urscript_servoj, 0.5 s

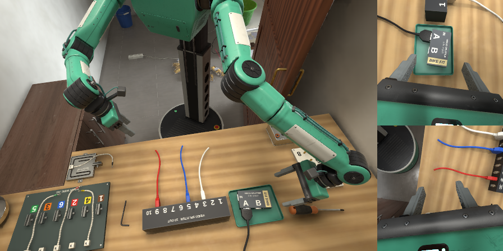R joints 67 2 -63 69 -102 95 -86, 605 117 244, -23 29 -93, 56 82 12, 60. L joints 80 28 114 55 -72 -100 32, 528 689 145, 30 -53 -80, -87 -49 -1, 90. Torso joints 805. Camera 850 552 830, -49 -33 -81, -48 87 -6
servoj([1.1607, 0.0320, -1.1035, 1.2121, -1.7724, 1.6607, -1.4980]) # right
rq_move(116) # right
servoj([1.3926, 0.4868, 1.9918, 0.9681, -1.2645, -1.7477, 0.5640]) # left
rq_move(47) # left
set_torso([0.805])

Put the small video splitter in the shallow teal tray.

halt
